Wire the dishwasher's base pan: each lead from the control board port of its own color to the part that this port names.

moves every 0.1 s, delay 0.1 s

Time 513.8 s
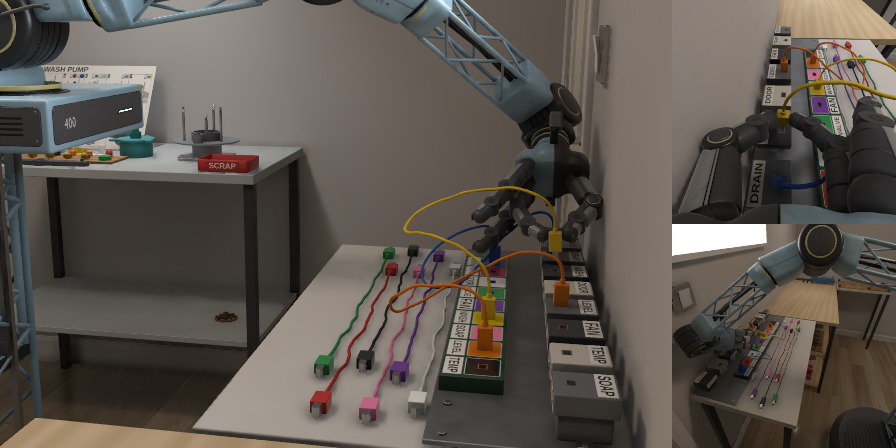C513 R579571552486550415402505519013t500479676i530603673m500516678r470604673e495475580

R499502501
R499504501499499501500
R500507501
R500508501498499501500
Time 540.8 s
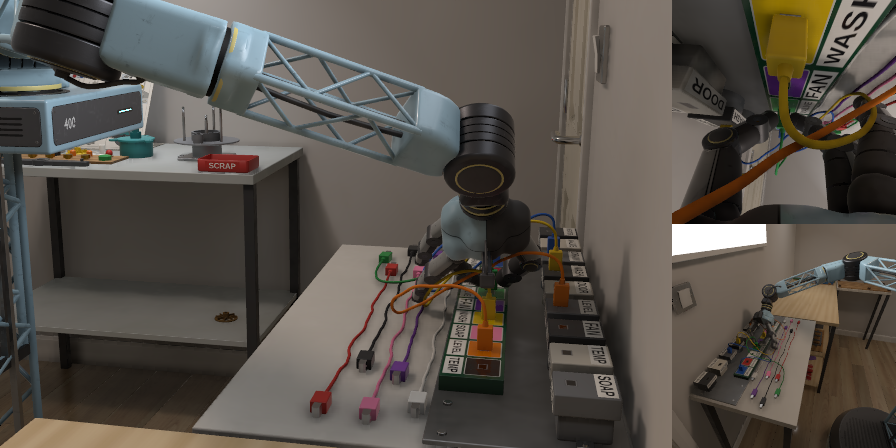C513 R555586543519573566402506521013t500480675i530602673m500516677r470602673e432499486

Rt500495501i500516489m500507501r500515490
Rt500496501i500509492m500507501r500509493
Rt500498500m500503500r500507495
Ri500503497
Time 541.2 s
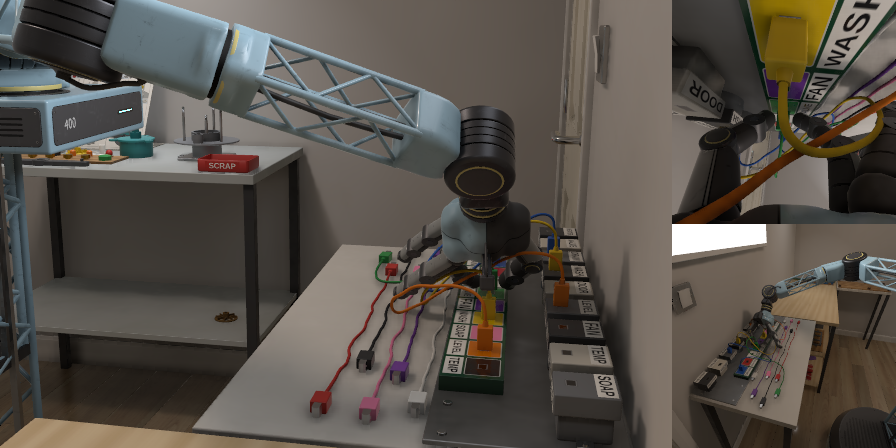C513 R555587543519573566402506521023t500476676i530621660m500522678r470621660e432499486

R500499501498500501500m500499500
R501497502495500503500
R502496503492500505500
R502495503491500505500t500501500
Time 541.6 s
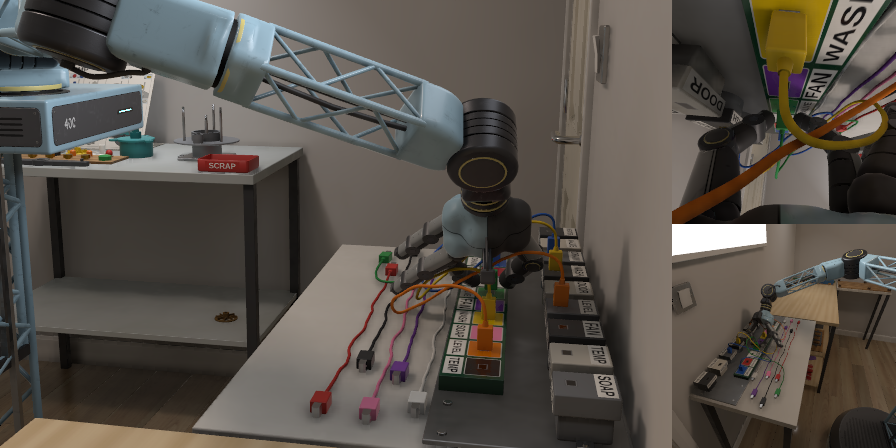C513 R555586543517576563402504521024t500475676i530625657m500523678r470625657e434497487

R502496502493500504500
R501498500496500502500
hold
hold
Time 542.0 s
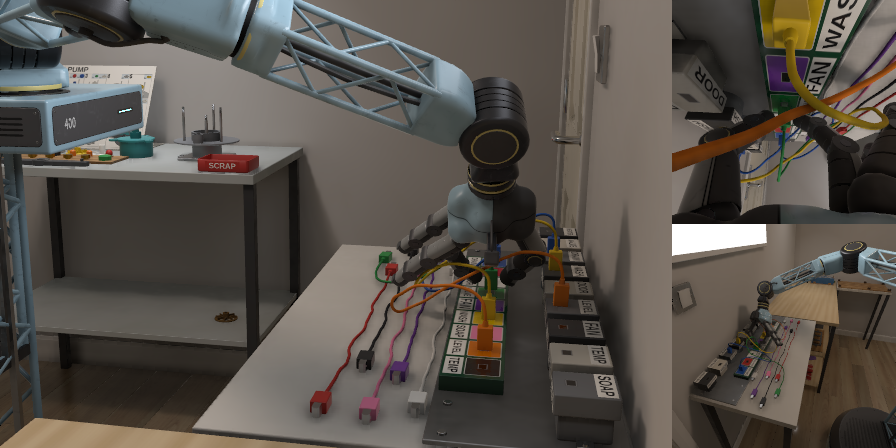C513 R555585544513582556402501521023t500476676i530625657m500522678r470625657e438489490

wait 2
Rt500503500m500496500
Rt500505500m500495500
Rm500495500
Rt500505500m500494500
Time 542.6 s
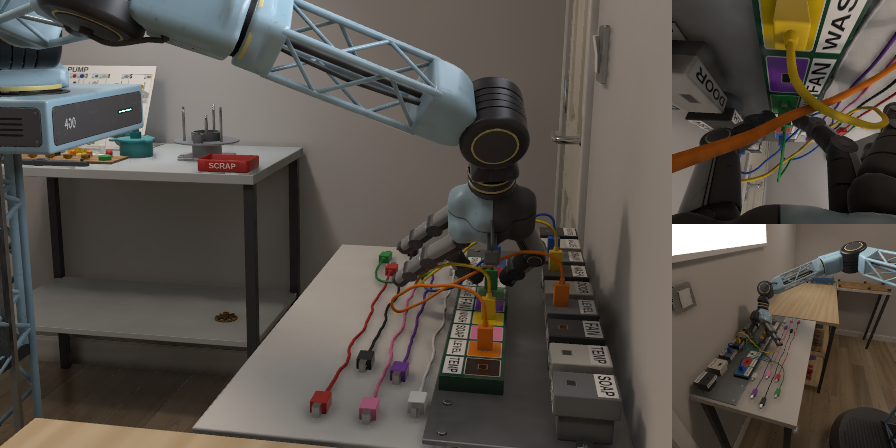C513 R555585544513582556402501521019t500478676i530625657m500520678r470625657e439489490

Rt500501500m500499500
Rt500512495i500497503m500481492r500498502
Rt500524489i500494505m500463481r500494505
Rt500533482i500493506m500452469r500492506
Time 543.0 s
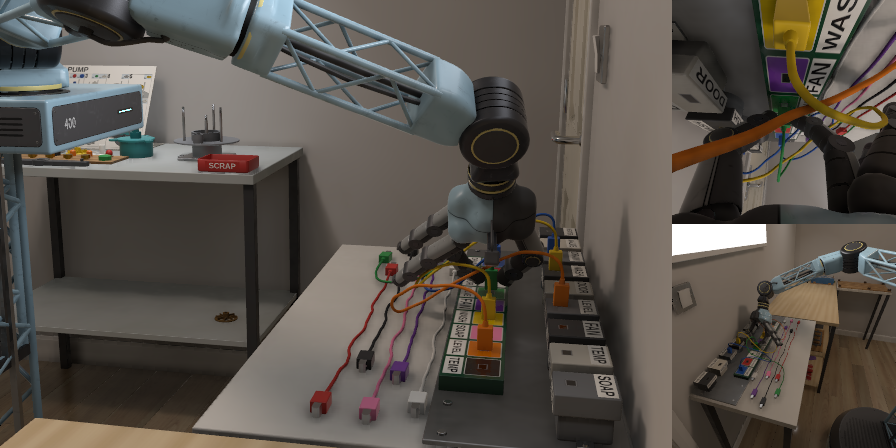C513 R555585544513582556402501521013t500481676i530624658m500517678r470624658e438489490

R500500501t500532483i500492506m500453470r500492506
R500502501i500492506r500492506
R500504501i500492506r500492505
R500507502i500492505r500492505
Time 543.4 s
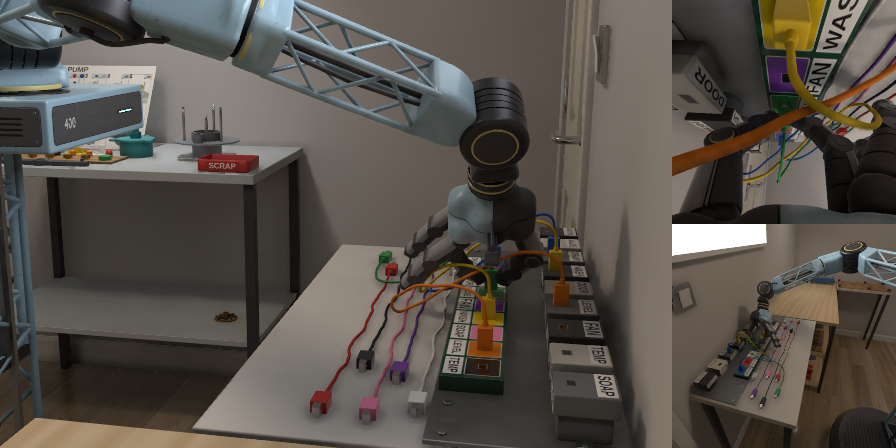C513 R555585544513582556402501521011t500483675i530614665m500517678r470614665e439489491

R500510502t500530484i500492505r500492505
R500512502i500492505r500492505
R500514503i500492505r500492505
R500514504i500492505m500454471r500492504
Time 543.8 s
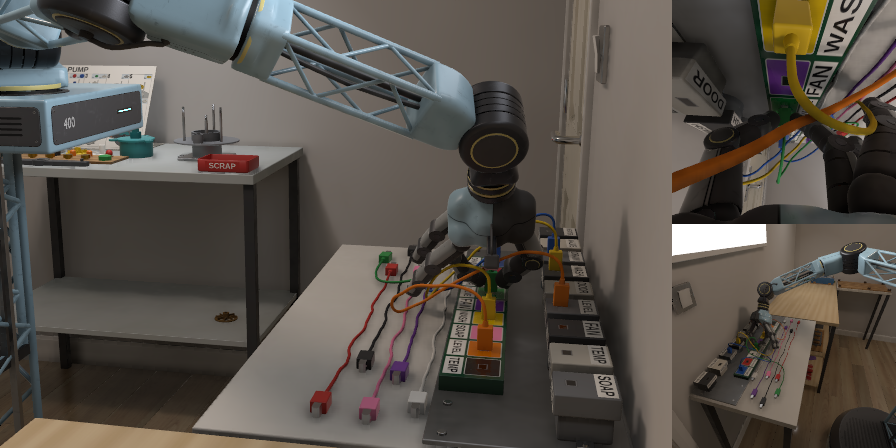C513 R555586544513582556402502521011t500483675i530606670m500517677r470606671e439490491

R500512504i500492504r500492504
hold
hold
Ri500497501r500498501
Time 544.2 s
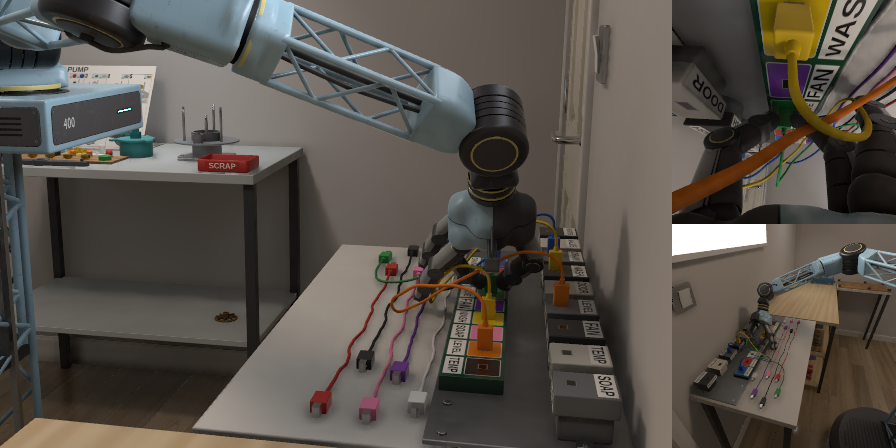C513 R556587544514582556402502521011t500483674i530596676m500517677r470596676e439490491

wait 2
R500509504
R500507503
R500503502
R500500501
R500499501
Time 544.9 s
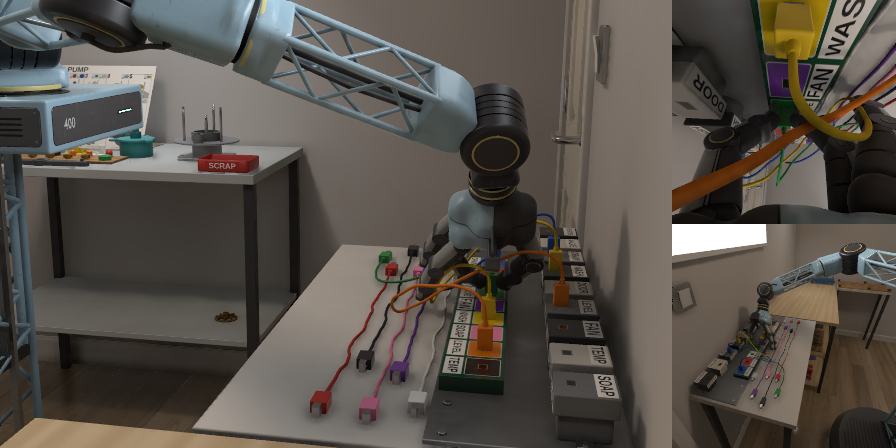C513 R556587544513582556402501521011t500483675i530594676m500517677r470595676e439490491

R500499501
hold
hold
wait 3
R500499500t500527486i500503499m500458475r500502499
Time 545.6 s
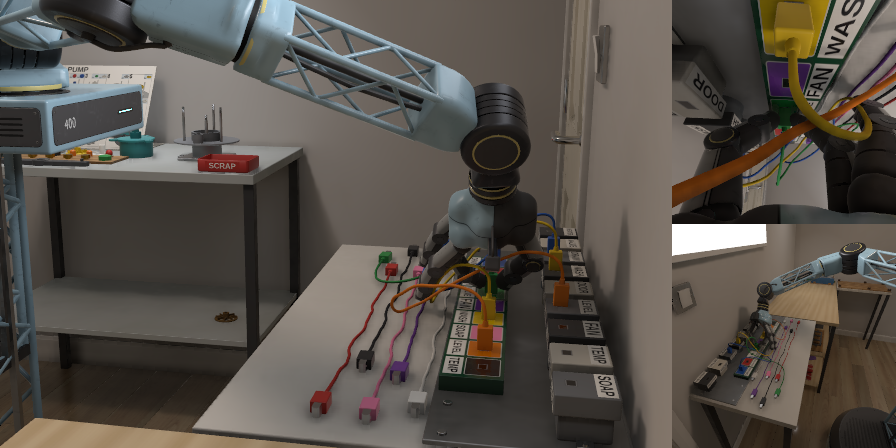C513 R555587544513582556402501521011t500483675i530594676m500517677r470595676e439490491

Rt500513494i500514493m500476489r500514493
Rt500497500i500521488m500499499r500517491
Rt500491501i500516490m500508501r500521487
R500499500t500490501i500516489m500509501r500515489
Rt500491501i500513490m500508501r500512491
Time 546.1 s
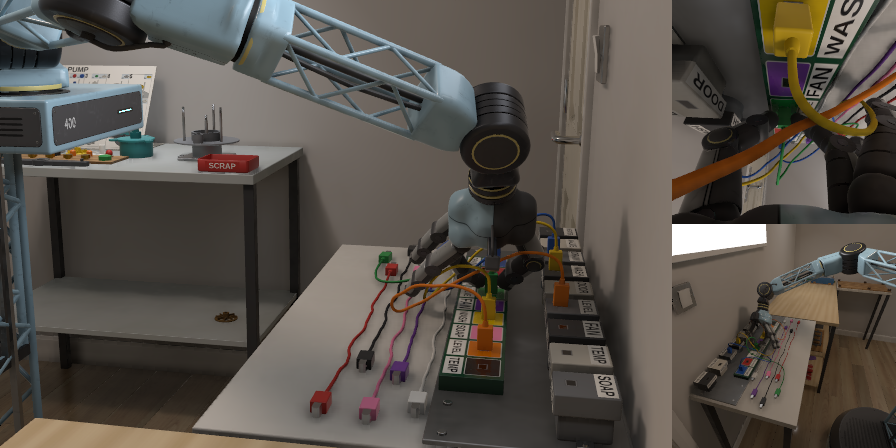C513 R555587544513582556402501521016t500479675i530612667m500519678r470611668e439490491

Rt500496500m500503500r500508493
Rt500499500
R500499499t500501500i500502498m500499500
R500497498
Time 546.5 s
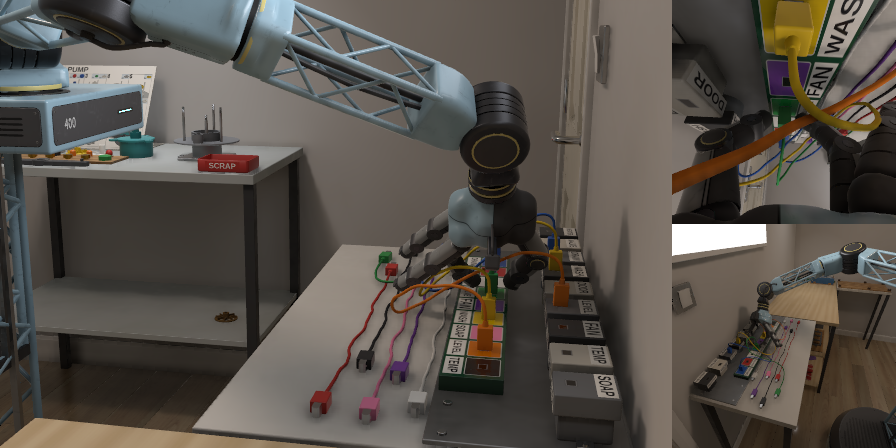C513 R555586544513582556402501521030t500472676i530623658m500525678r470623658e439490491

R499493496
R498487494
R498479491
R498471490
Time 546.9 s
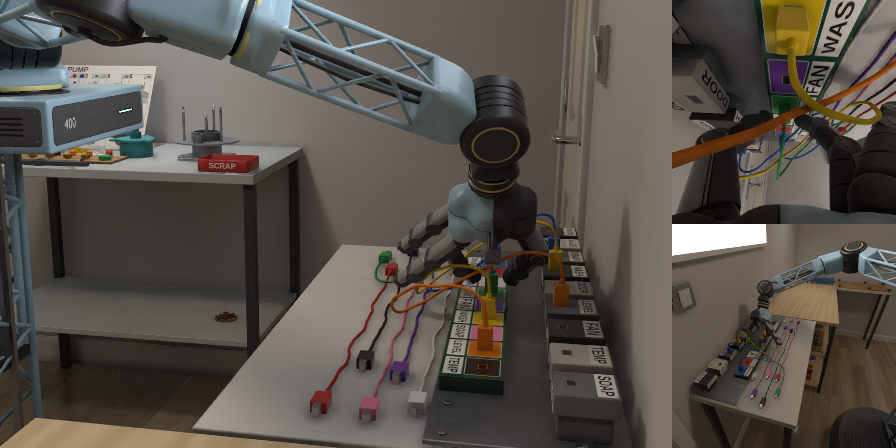C513 R555584542513582556402501521029t500473676i530623659m500525678r470624657e438488490

R498464491
R497458494
R495453500
R492451507
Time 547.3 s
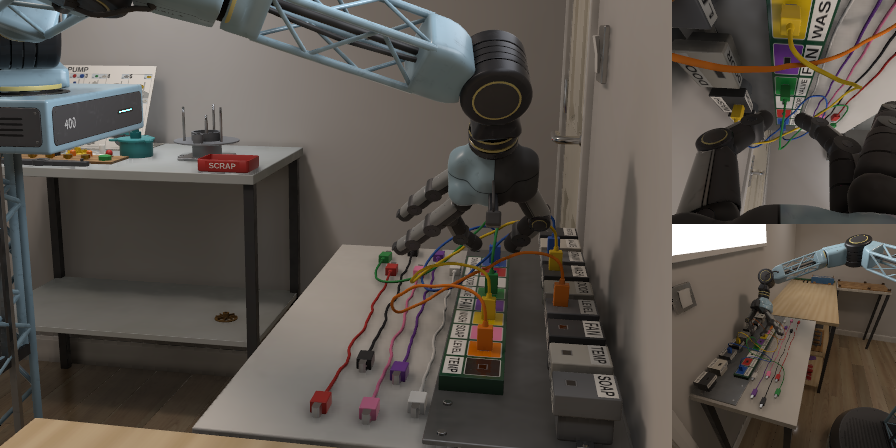C513 R554572539513582556402502521029t500473676i530623659m500525678r470624657e434480489

R486455517499499500500e487465502
R480463525e485465502
R474475532499499501500e483470501
R469485537500499501500e482475500
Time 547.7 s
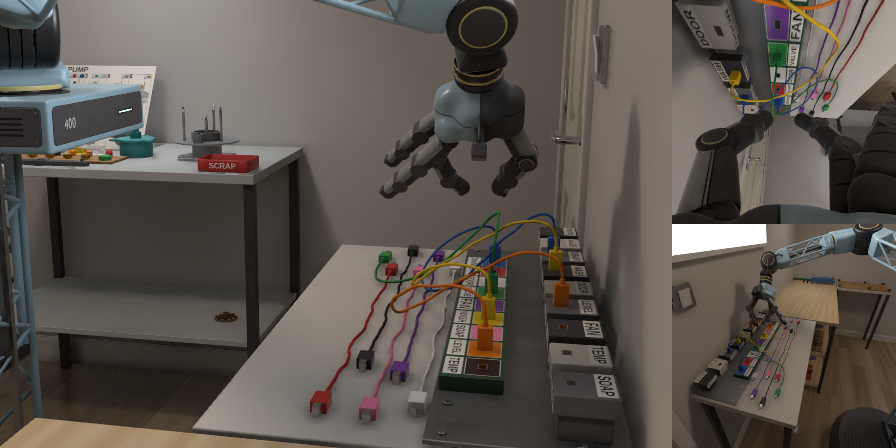C513 R549551544513583554402502520029t500473676i530623659m500525678r470624657e428466490

R466493540500498501500e483477501
R464497542
R464499543500499501500
R464500543499499501500
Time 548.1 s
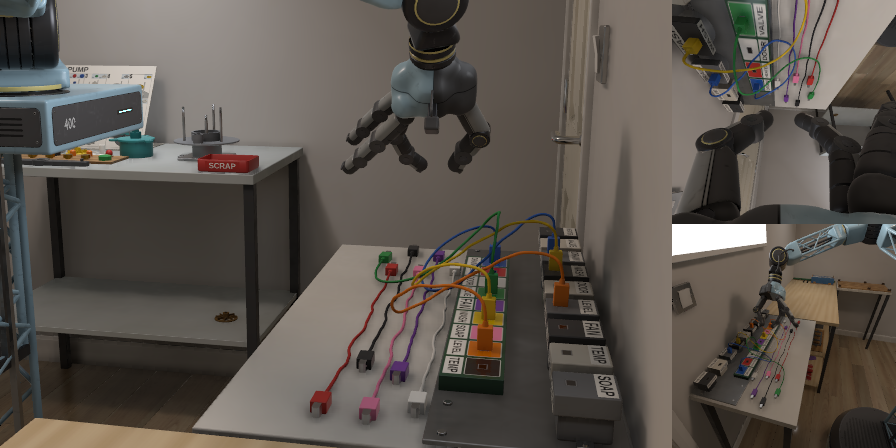C513 R537547558512583554402502519029t500473676i530623659m500525678r470624657e421455490

R463500544
R463500544500498501500
R464500542500498501500
R465500542
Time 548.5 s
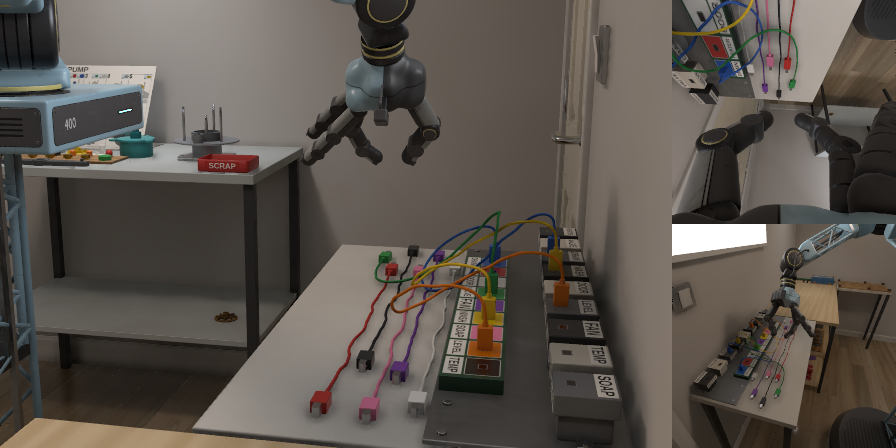C513 R520547579511584553402501518029t500473676i530623659m500525678r470624657e417446493

R466504542499499500500
R468511539499499500500
R471521535499499501500
R475532530499499501500
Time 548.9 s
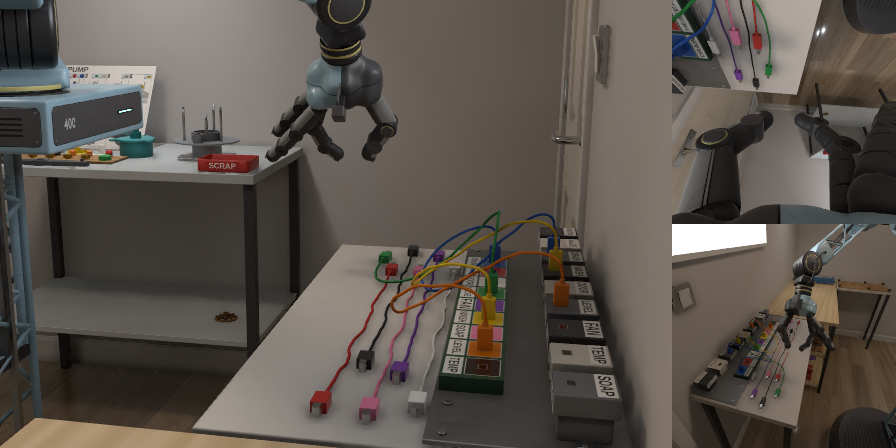C513 R507548594510585551401502517029t500473676i530623659m500525678r470624657e417437498

R477539527e528496516
R479543526499499500500e534498520
R480544524499499500500e538498524
R483544521499499501500e539499527
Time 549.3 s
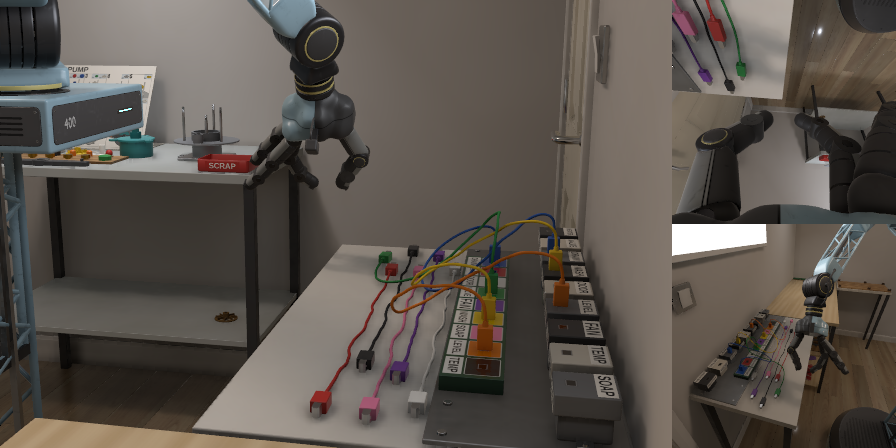C513 R497562606509586551401501516029t500473676i530623659m500525678r470624657e427435505

R487539516e537500527
R491533510e531502523
R495524505499500500500e523502517
R498516502e515503510
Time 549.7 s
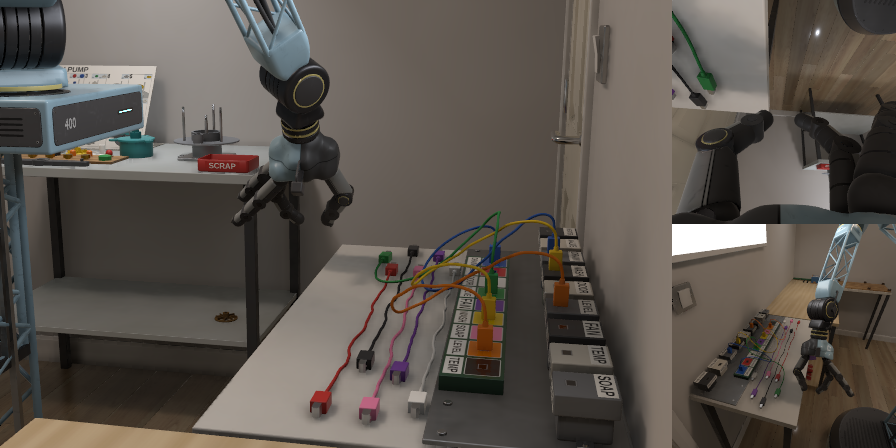C513 R490580614508586550401501515028t500473676i530623659m500525678r470624657e442436515

R500508500e508501506
R500503499e503499503
Re501499502
hold
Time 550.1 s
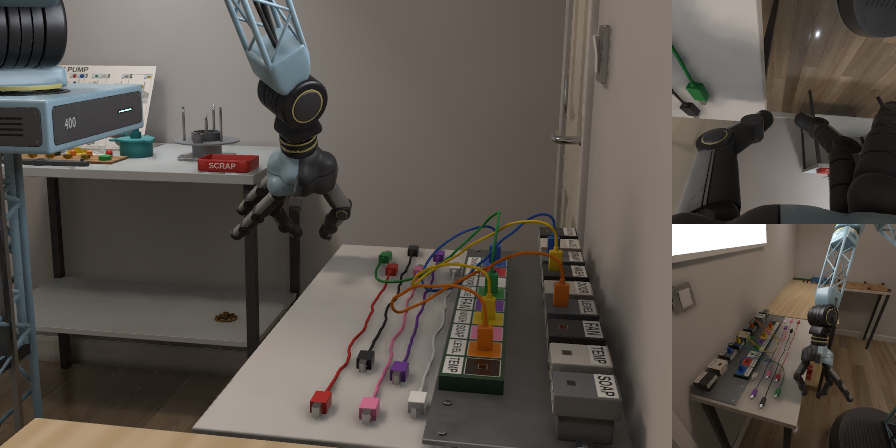C513 R489586615508586550401501515028t500473676i530623659m500525678r470624657e446437517

hold
hold
B504500500
B516500500
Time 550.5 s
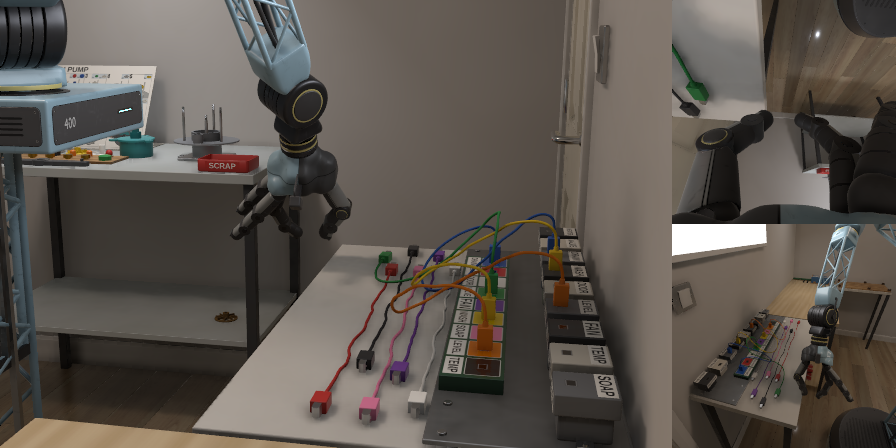C513 R489586615508586550401501515028t500473676i530623659m500525678r470624657e447436518

B532500499
B545500499
B553500499
B554500499
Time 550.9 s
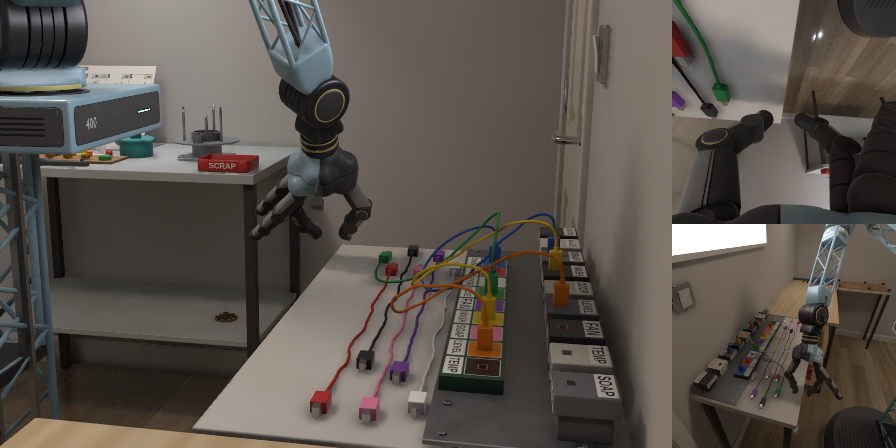C513 R501586613508587549401501515028t500473676i530623659m500525678r470624657e458436516

B548500499
B536500500
B520500500
hold
